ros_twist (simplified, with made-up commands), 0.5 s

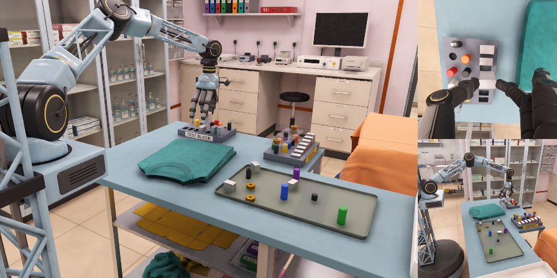R 895 -7 137, -4 0 -100, -100 -3 4, 30, tips 0 -27 175, 30 101 174, 0 26 177, -30 95 176. Base. Camera -392 -756 537, 81 47 -34, 50 -86 0

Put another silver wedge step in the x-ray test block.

twist: {linear: {x: 0.001, y: 0.001, z: -0.045}, angular: {x: 0.00, y: 0.00, z: 0.00}}
gripper: {position: 0.015}
thumb: {thumb_x: 0.000, thumb_y: 0.000, thumb_z: 0.000}
index: {index_x: 0.000, index_y: 0.000, index_z: 0.000}
middle: {middle_x: 0.000, middle_y: 0.000, middle_z: 0.000}
ring: {ring_x: 0.000, ring_y: 0.000, ring_z: 0.000}
cmd_vel: {linear: {x: 0.000, y: 0.000}, angular: {z: 0.000}}
